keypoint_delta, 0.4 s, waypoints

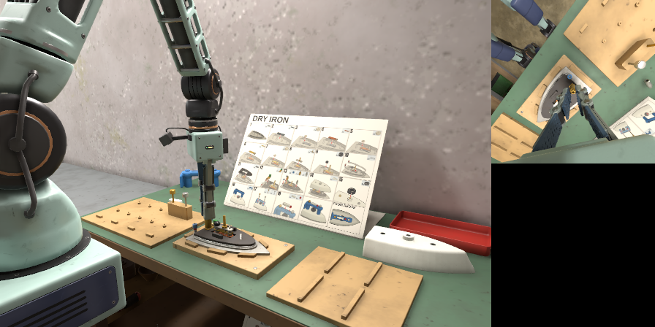R -94 283 750, 0 100 0, -35 0 94, 15. Base. Camera 1204, 0 23 97, 100 2 0

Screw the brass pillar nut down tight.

R500500500500500517500500483
